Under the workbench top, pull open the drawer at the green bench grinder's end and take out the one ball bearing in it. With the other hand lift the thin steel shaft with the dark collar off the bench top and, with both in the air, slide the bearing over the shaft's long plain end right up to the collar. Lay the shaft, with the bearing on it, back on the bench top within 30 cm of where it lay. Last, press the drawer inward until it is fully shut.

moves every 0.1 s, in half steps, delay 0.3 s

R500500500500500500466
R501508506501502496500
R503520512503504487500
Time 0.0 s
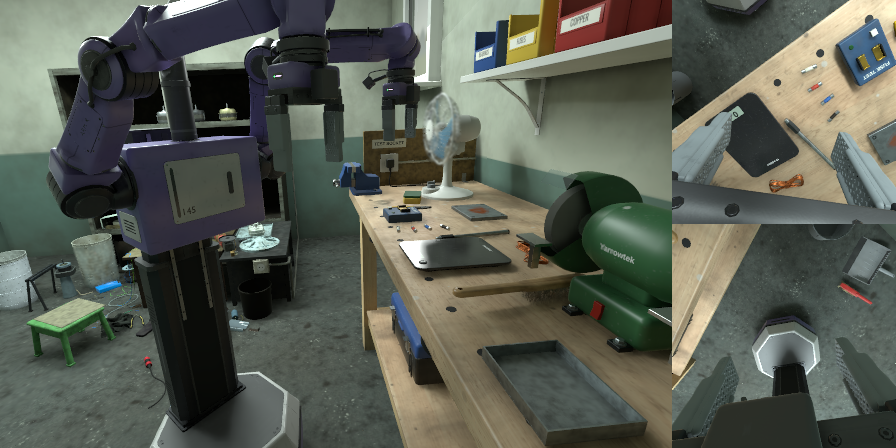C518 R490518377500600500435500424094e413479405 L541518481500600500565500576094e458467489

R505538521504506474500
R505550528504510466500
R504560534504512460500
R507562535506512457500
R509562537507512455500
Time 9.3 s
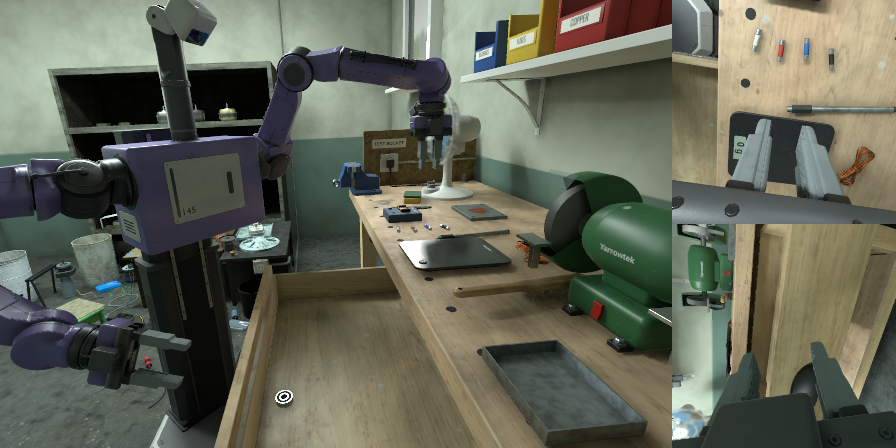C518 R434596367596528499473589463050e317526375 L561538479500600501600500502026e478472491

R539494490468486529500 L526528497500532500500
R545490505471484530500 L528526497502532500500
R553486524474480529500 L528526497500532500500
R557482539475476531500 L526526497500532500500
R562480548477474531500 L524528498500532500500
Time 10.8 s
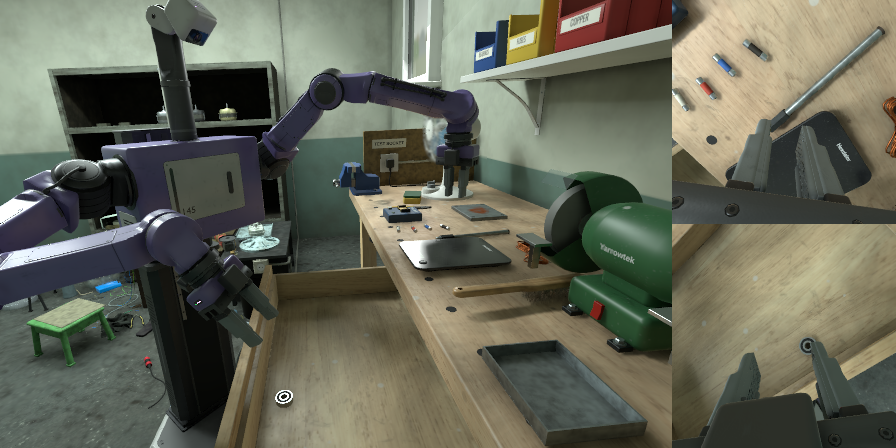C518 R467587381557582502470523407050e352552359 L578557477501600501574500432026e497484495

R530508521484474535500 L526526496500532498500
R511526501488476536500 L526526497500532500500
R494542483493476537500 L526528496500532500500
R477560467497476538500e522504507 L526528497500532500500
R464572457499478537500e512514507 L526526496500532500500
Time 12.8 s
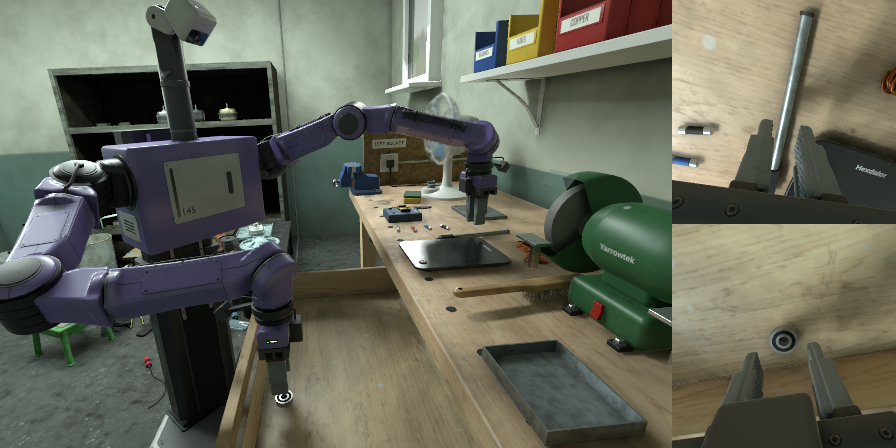C518 R470614379500600500507500400044e388557362 L592575475502600500523500403023e512505497

R500522500 L500522500
R500510500
L500502500
hold
hold
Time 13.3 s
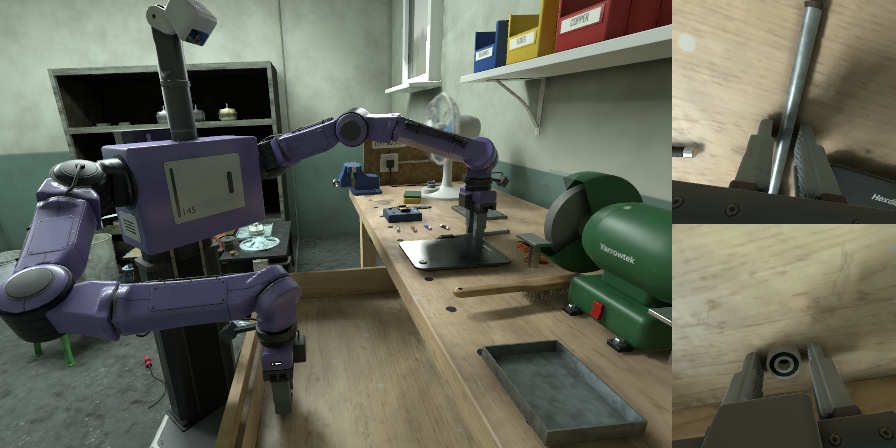C518 R471625378500600500507500400044e389562365 L592585475502600500523500403023e513509496

R500500500500500500460 L500498500500500500477
R500500500500500500460
R500500500500500500470 L500500500
hold
hold
hold
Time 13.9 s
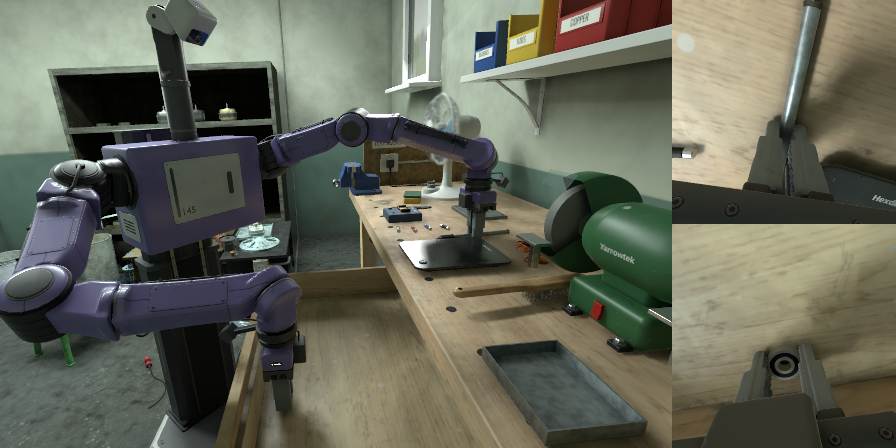C518 R471625378500600500507500400029e389562365 L592585475502600500523500403011e513509496

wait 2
R500474500 L490488501
R500446500 L475478498
R500408500e500462484 L445476495
R498390500e504454483 L420484495
R498378500e506446482 L415492497
R498380499e508440483 L427500498
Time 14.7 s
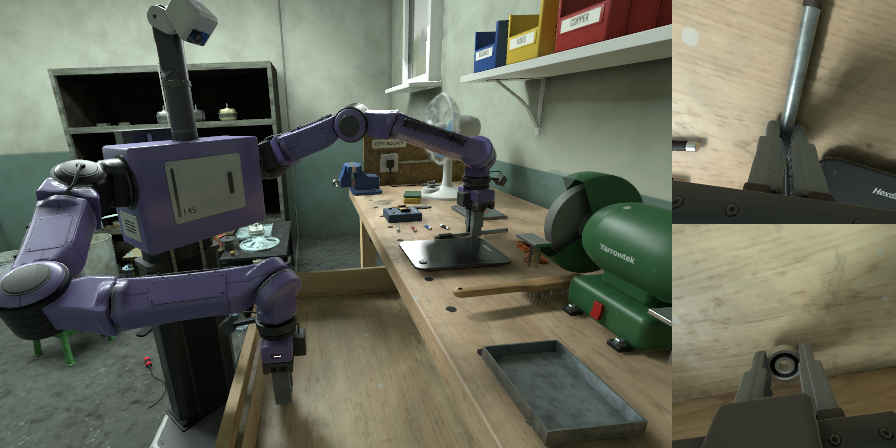C518 R471621378500600500507500400029e389560364 L591584475502600500523500403010e512506496

R500400500e507448488 L454510499
R502426500e506460492 L475520500
R500460500e505480497 L492516500
R500482500e504490499
hold
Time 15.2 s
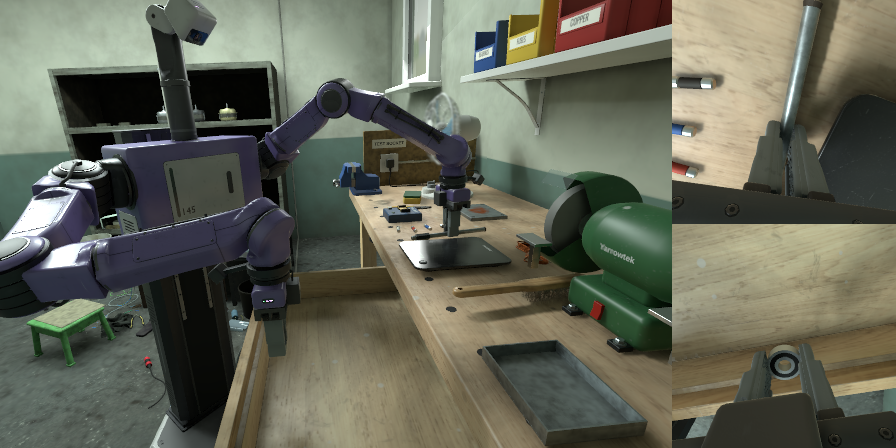C518 R471594378500600500507500400029e389549360 L575583474502600500523500403010e502490494

hold
hold
L500500500500500500516
hold
hold
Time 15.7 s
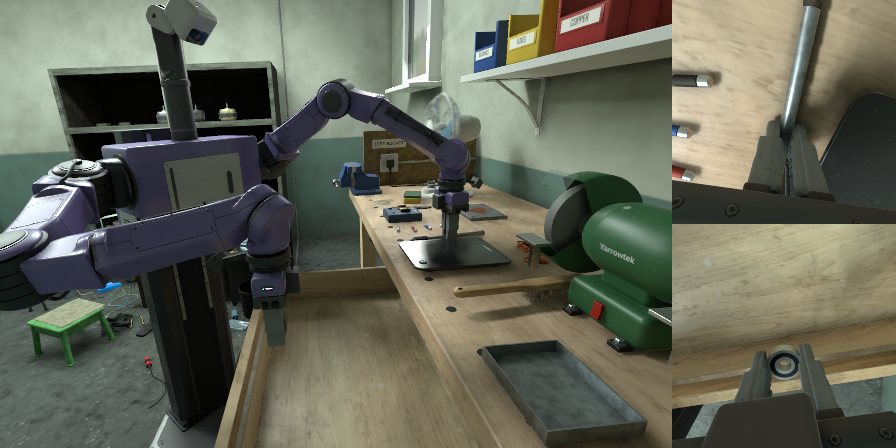C518 R471591378500600500507500400029e390546360 L575585474502600500523500403010e502491493

hold
L500498500
L500484502
L507466502
L531458509501500498500e503504505
L557460514501500496500e520526507
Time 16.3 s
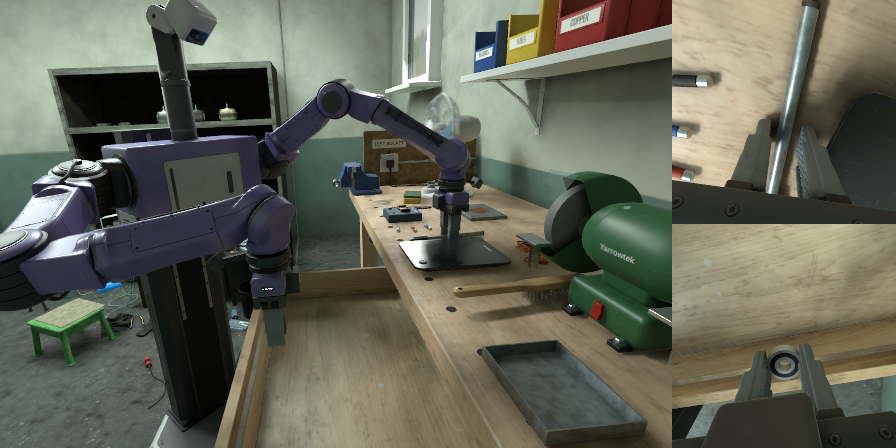C518 R471591378500600500507500400029e390546360 L575585474502600500523500403026e502491493

L577472520500500494500
L581478519500500494500
L568484516
L549488512501500496500
L527492508
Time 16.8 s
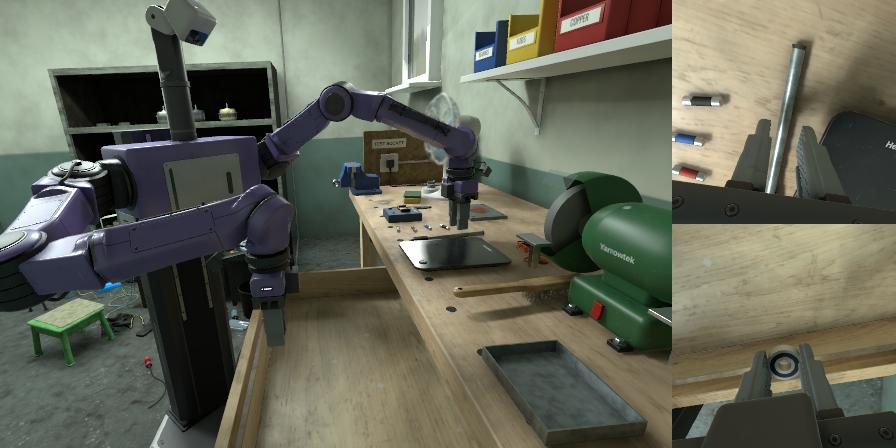C518 R471591378500600500507500400029e390546360 L583577476504600501523500403026e504493495

hold
hold
hold
L498516499
L498532499
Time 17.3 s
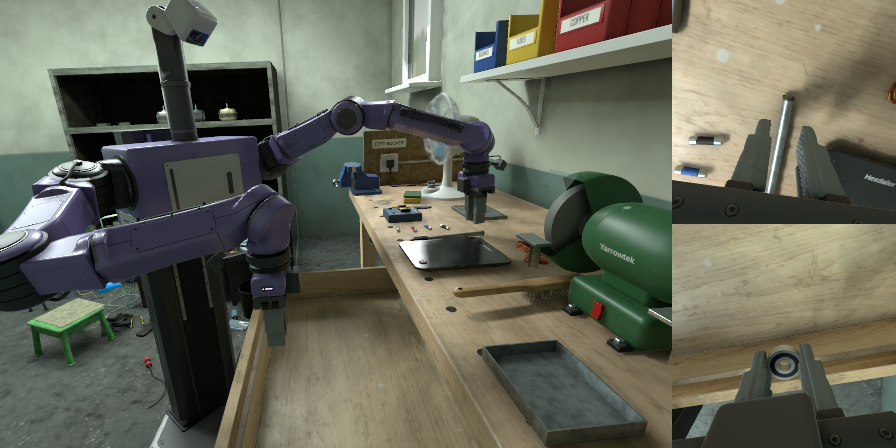C518 R471591378500600500507500400029e390546360 L593575479506600501523500403026e510501498

L498542499
L498540500
L498534500
L498528500
L500518500
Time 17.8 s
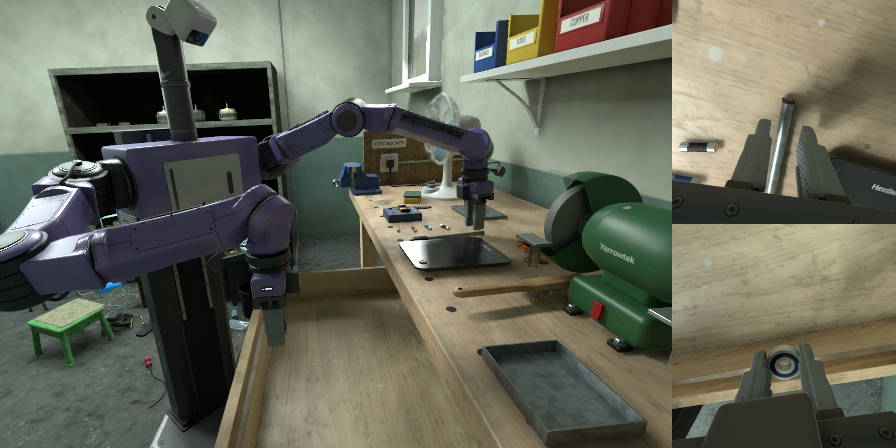C518 R471591378500600500507500400029e390546360 L593580478506600501523500403026e510503497

hold
hold
hold
hold
hold
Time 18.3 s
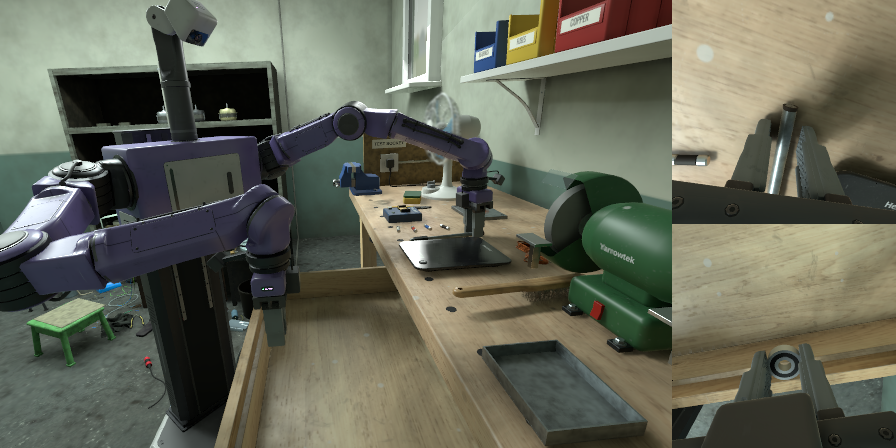C518 R471591378500600500507500400029e390546360 L593585479506600501523500403026e511505497

L500500500500500500473
hold
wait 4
L500488500
L500468500
L500444500
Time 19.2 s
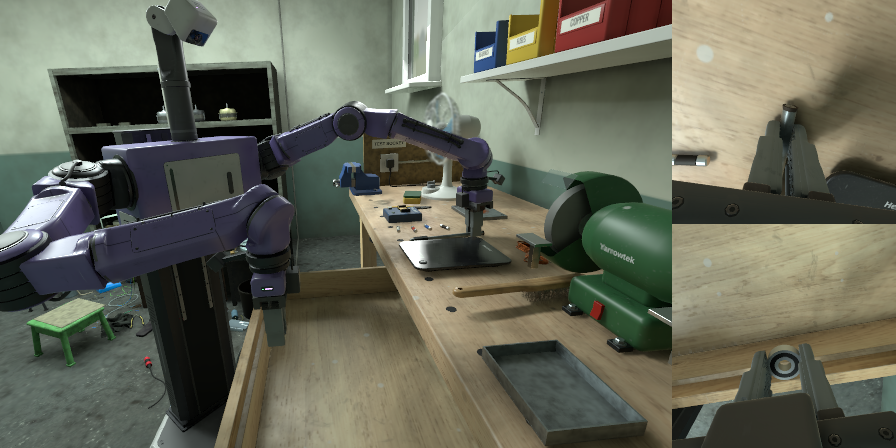C518 R471591378500600500507500400029e390546360 L593585479507600501523500403010e511505497

L496422501
L496418501
L498430500
L498454500
L500476500
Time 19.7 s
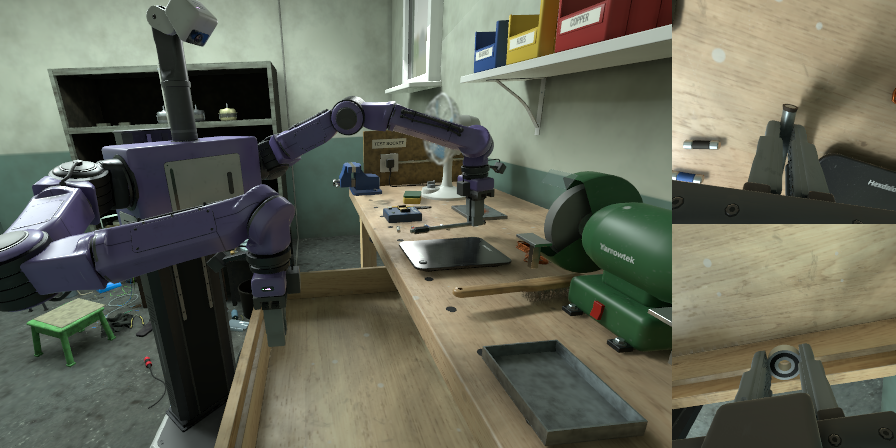C518 R471591378500600500507500400029e390546360 L593575479507600501522500403010e510501497

hold
hold
hold
hold
hold
hold
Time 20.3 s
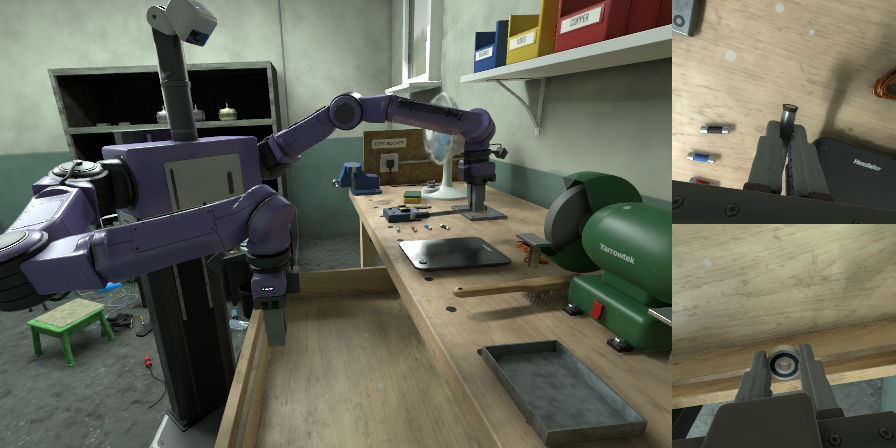C518 R471591378500600500507500400029e390546360 L593567479507600501523500403010e509498499

L496498499
hold
hold
L498498500
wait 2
R497494505500498500500 L479496499505494505500e487490483
R496490507 L457494494510486508500e477478473
R493484512500498498500 L431490489518476512500
R489480513500498498500 L414488485520470514500
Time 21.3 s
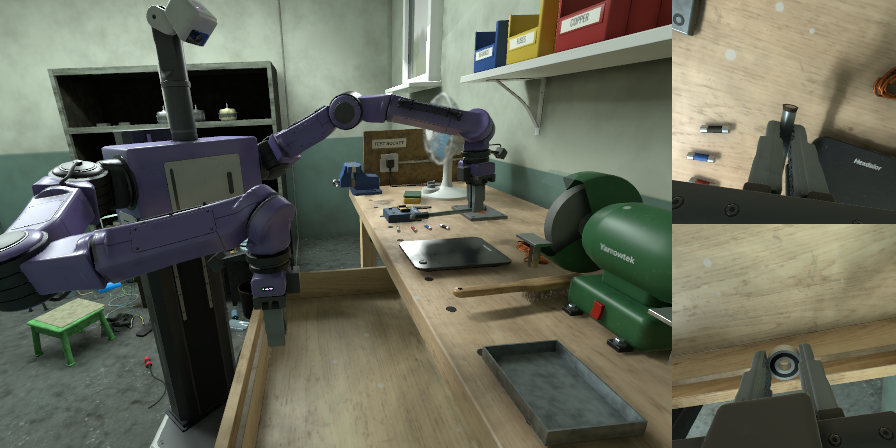C518 R471591378500600500507500400029e390546360 L593567478507600501523500403010e509498499

R488476517500496498500 L405486485525468516500
R487472522500496498500 L401486486525468516500
R486468524500494498500 L401486484525466518500
R484464527500494498500 L399488484525466518500
R482464527500494498500 L401486482525466516500
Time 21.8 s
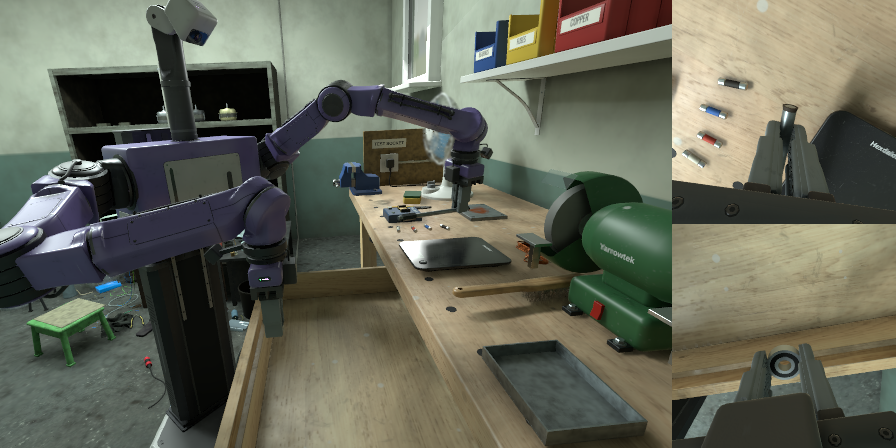C518 R470588381501600500509500400029e389544359 L579566476499599514539513409010e501491491

R483464529499496496500e495486497 L403488483525466516500
R483464529499496496500 L407488482523464517500
R485464529499494496500 L409490484523464517500e470498471
R484462527500494498500 L415492482522464515500
R485464529500494498500 L417494482522464515500
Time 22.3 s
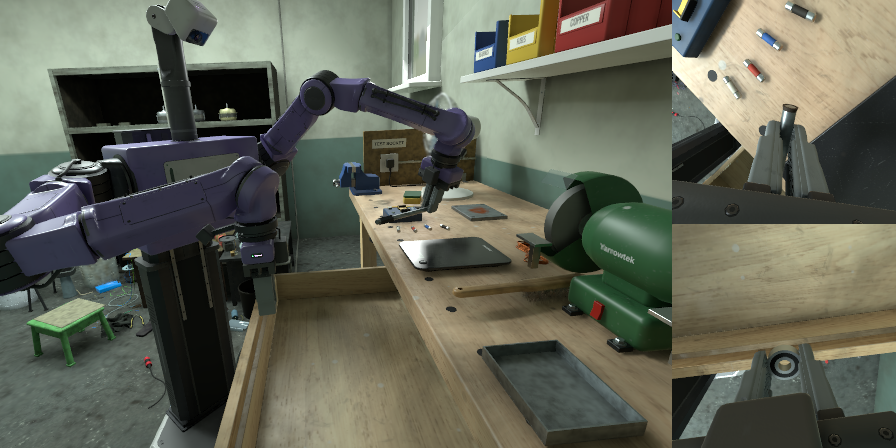C518 R467581386503600499513499401029e387540358 L559563473484594529556533424010e491487483

R482464527500494498500 L421496481522462513500
R483464529500494498500 L425496482522462513500
R483462529500494498500 L429498481522462513500
R485462529500496498500e502482500 L433500480520462514500
R485464529499496496500 L437502479519462512500
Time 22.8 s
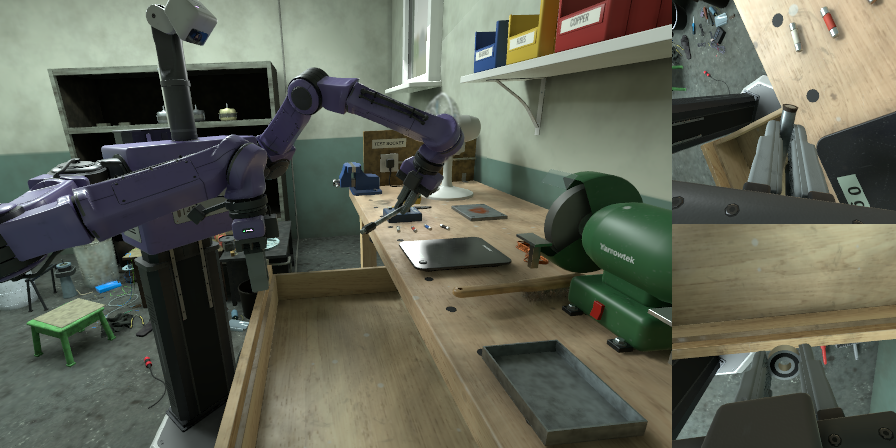C518 R463572393506600498517497402029e386535357 L538562469463585538571552453010e485486477

R485464529499494496500 L441504480519462510500
R483464529 L444504481519460510500
R482464527500494498500 L446504481519460510500e505498513
R483464529500494498500 L445502479521462509500e505496513
R485464529500494498500 L445500477521462509500e501494510
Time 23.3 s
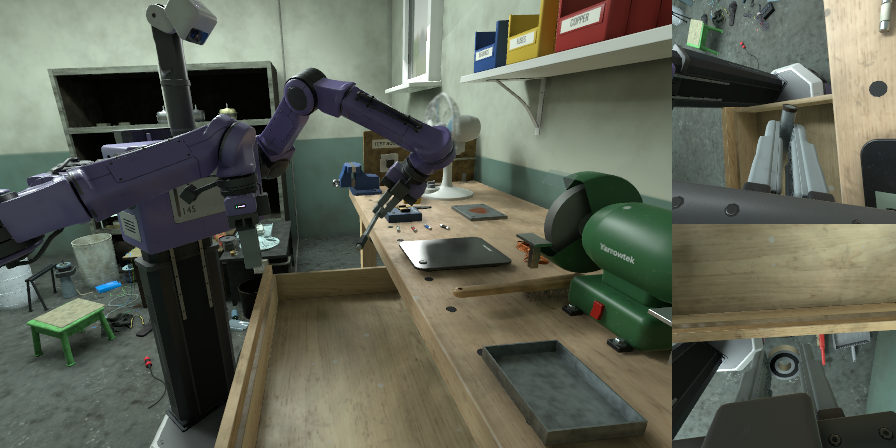C518 R459564399508600498521496402029e386530357 L524562464446575538576563485010e484487475

R485462529500494498500 L442498475521462509500e495492505
R482464527499494496500 L438496474523464509500e493492504
R483464529499494496500 L435492473525466510500
R483464529499494496500 L433488474525466510500
R483462529 L433486472525466510500e501484518
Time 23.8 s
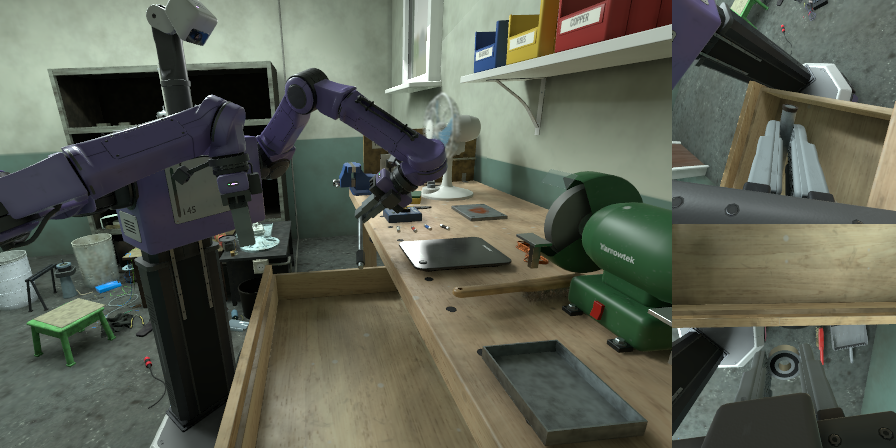C518 R455556406510599498525495403029e386524357 L511563459431565531572567519010e484486476

R485462529498494499500 L431484470528468512500e499482521
R485464529498494499500 L428480469530470511500e498484517
R485464529500494498500 L426476467530470513500
R482464527499496496500 L423474466530472513500
R482462527499496496500 L419470465531474515500
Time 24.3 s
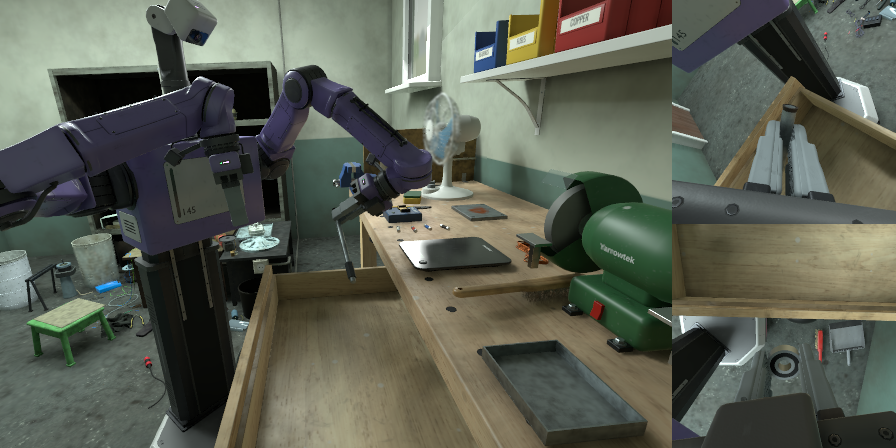C518 R452548411512599497529494404029e386517359 L498561454421555525560565547010e483483479

R483464529499494496500e504474509 L419468465533476514500
R483464529500494498500e506478509 L418466463533476514500
R483464529500494498500 L418464463533476514500
R484464527500494498500 L416464461533476516500e479484507
R485464529500494498500 L416462461533476516500
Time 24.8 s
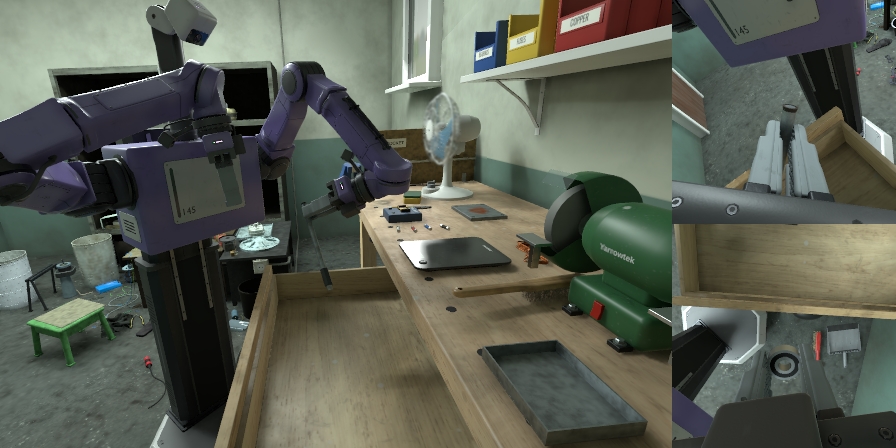C518 R448539418515599496533491406029e387510360 L478555446410540519539553576010e481480481

R484466527500496498500 L416464461535476516500
R486470524499496496500 L416462461535478516500
R489474521 L418464461533478516500e479484507
R490478519500496498500 L420464460533478516500
R491480515 L424468461531478515500
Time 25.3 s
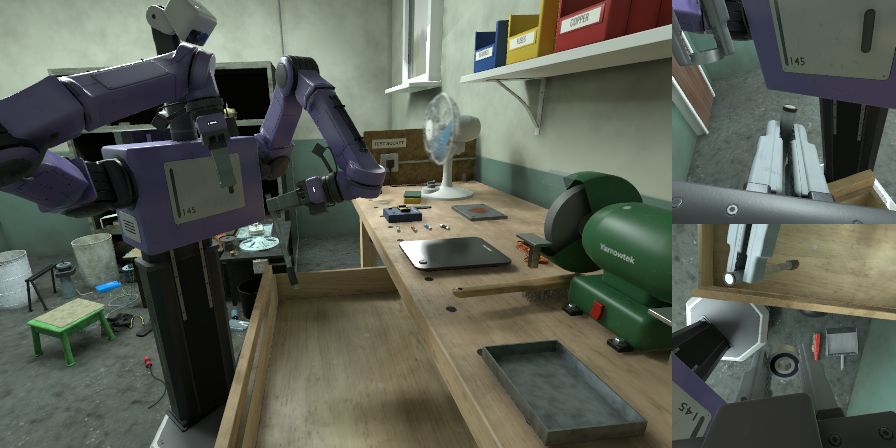C518 R444531425517598496537490408029e388504363 L460547437404525511519533593010e478477483

R493484512500496498500 L436472469526482512500
R494488510 L453480477519486510500
L474488488
L490494494504496501500e488494501
hold
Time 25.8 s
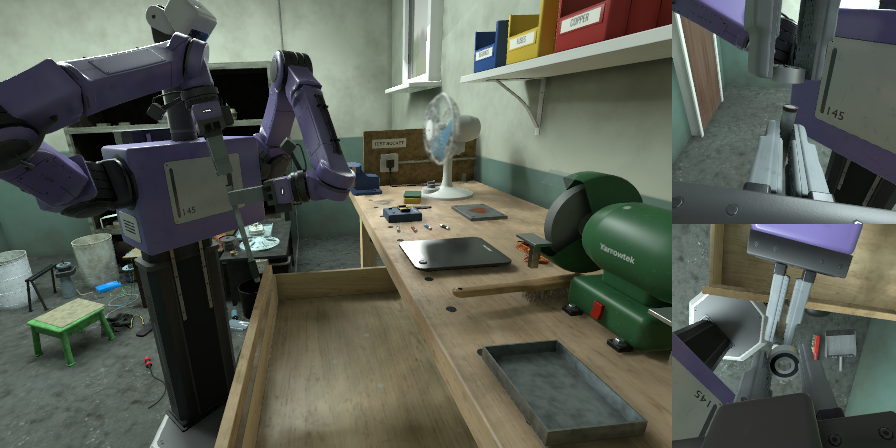C518 R442526429519598496539489409029e387500365 L442540429401512500501509600010e474474484

hold
R500498500
R500500500498500500500
R496504499492502500500
R491510498484504500500
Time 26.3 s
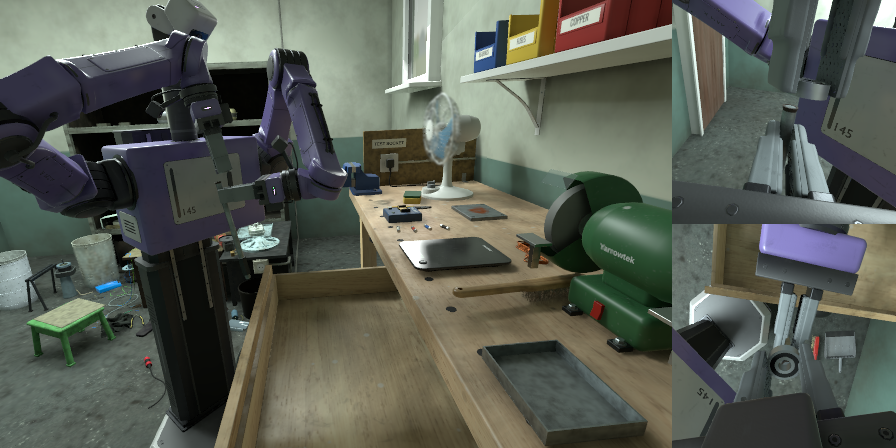C518 R442526429519598497540489409029e387499365 L439538427401511497497504600010e472473485

R484512496477506500500
R483516496473506499500e501470518
R486518495479504499500
R491518496485502500500
hold
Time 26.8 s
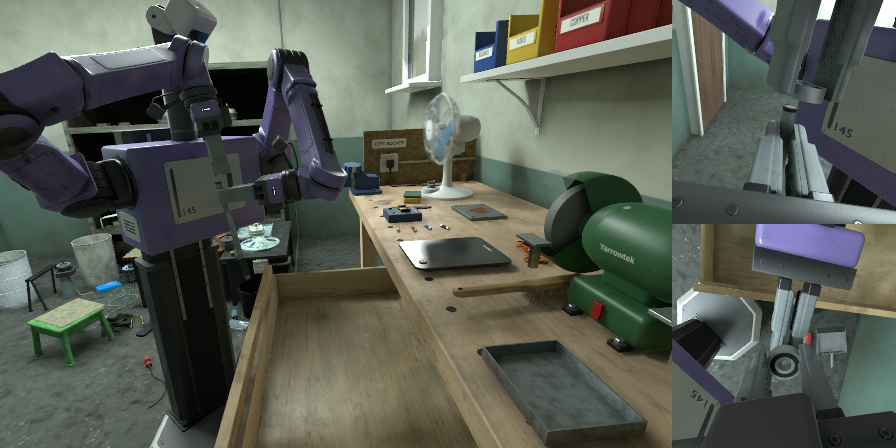C518 R441527429519597488538482409029e387496367 L439538427401510497497504600010e472473484

hold
hold
hold
R500502500
R500506500
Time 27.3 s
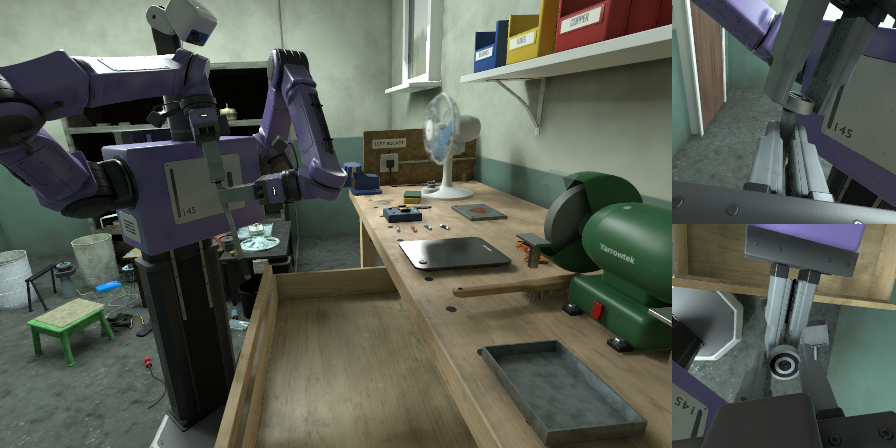C518 R439530428519596478536472411029e387493369 L439538427401511497497504600010e472473485

R500508500 L500498500
R500506500
R500506500
hold
R501506498 L499494502
R501506496
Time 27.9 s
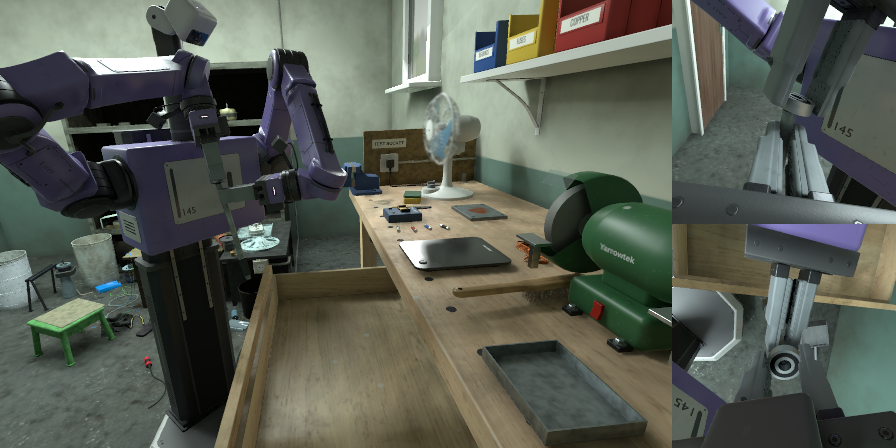C518 R439531428519596478536472411029e387494369 L439538427401511497497504600010e472473485

R500506494498500500500 L499494504499502502500
hold
R502508493500500500500 L497496505497502503500
R502508493504500501500 L498494507497504503500
R502508491506500500500 L498494509
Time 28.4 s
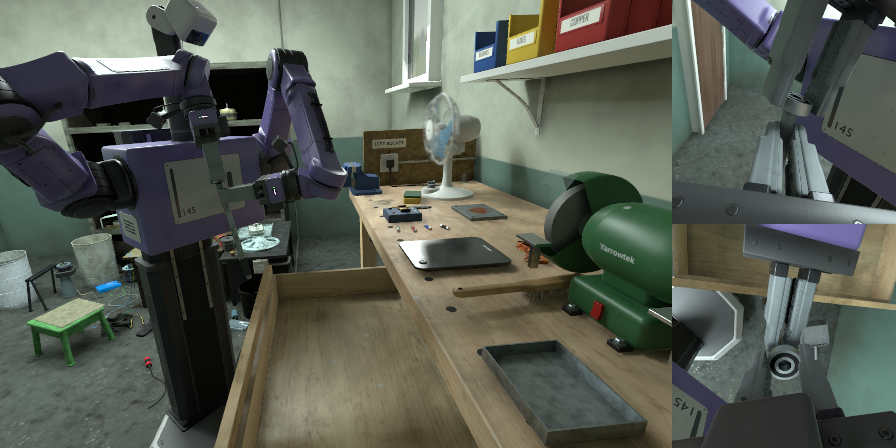C518 R439531428519596478536472411029e387494368 L439538427401512496497504600010e472473485

R502510491506498500500 L496494509497506503500
R502510491
L497494511495506503500
hold
hold
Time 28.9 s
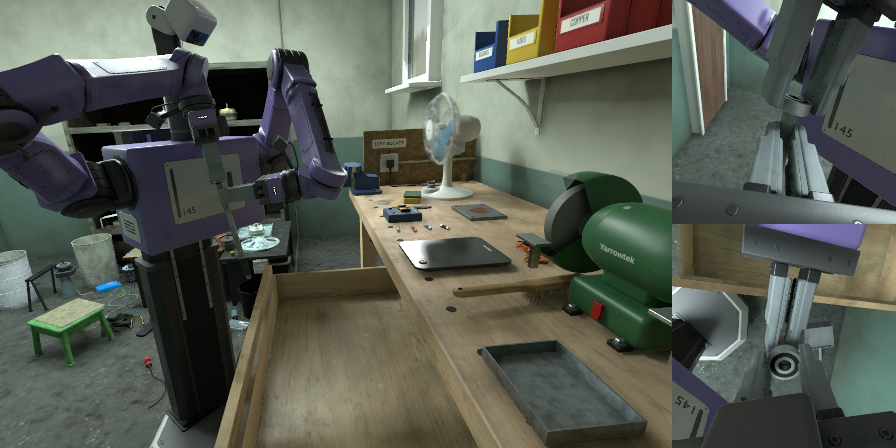C518 R439531427519596482537476410029e386496367 L439538427401511496497504600010e472473485

hold
R503512487496500493500
R504512484495500487500 L495492512495508503500
R504514484494500483500 L493490514
R506516484494500483500e494524485 L490488517493510504500
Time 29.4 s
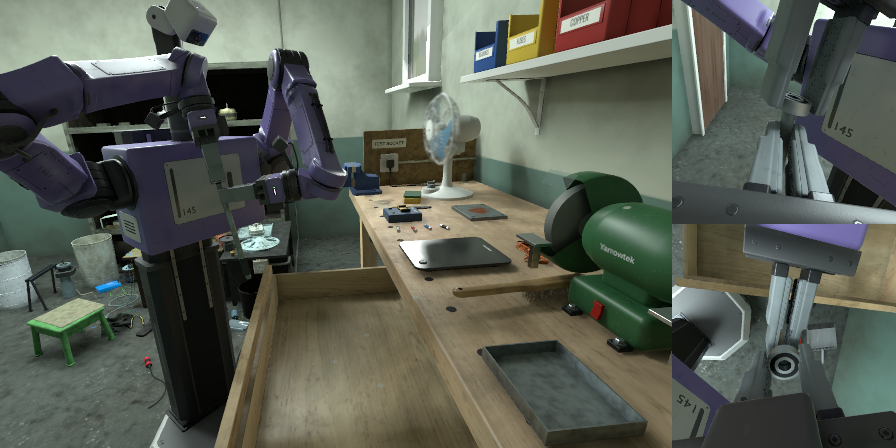C518 R439531428519597483537477410029e386496367 L439538427401511496497505600010e472473485

R508518483
L490490517
R510520481495502497500 L490490517
R510520481498502499500 L488488519
R510520481506498500500 L486488520493512504500
